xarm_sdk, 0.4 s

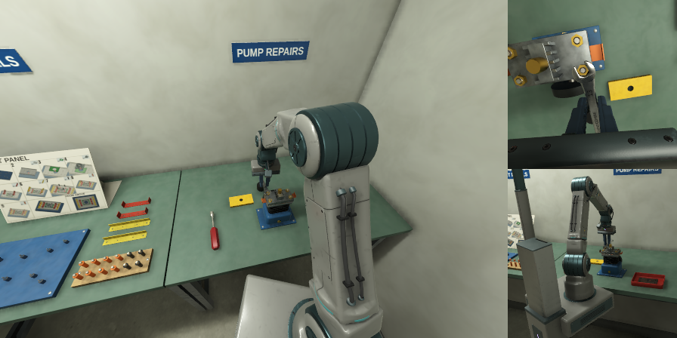R 502 216 173, -1 0 -100, -31 95 1, 15. Base. Head 11 43. Camera 4 168 724, 72 14 -68, 19 -98 0
arm.set_servo_cartesian([501.7, 215.8, 172.6, 179.7, -0.2, -162.1])
arm.set_gripper_position(118)
base.move(0.0, 0.0, 0.0)
head.move(10.8, 43.0)

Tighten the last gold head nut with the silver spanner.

arm.set_servo_cartesian([506.0, 186.0, 172.4, 180.3, -0.1, -191.2])
arm.set_gripper_position(0)
head.move(10.7, 43.0)
